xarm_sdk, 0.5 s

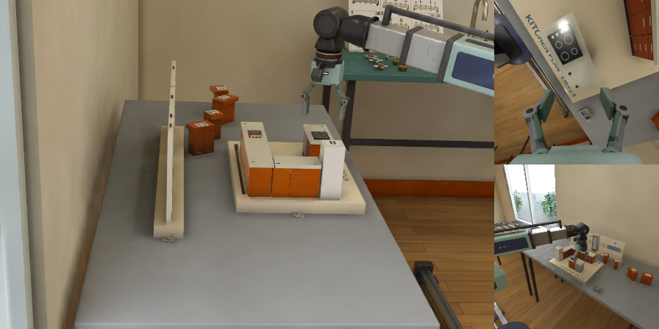R 555 -330 112, 0 0 -100, 93 -38 0, 78. Camera 896 1551 717, -8 -93 -37, -100 6 5
arm.set_servo_cartesian([555.4, -330.1, 111.5, 179.9, -0.3, 67.7])
arm.set_gripper_position(692)

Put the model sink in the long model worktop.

arm.set_servo_cartesian([537.4, -410.0, 96.7, 179.8, 0.0, 42.5])
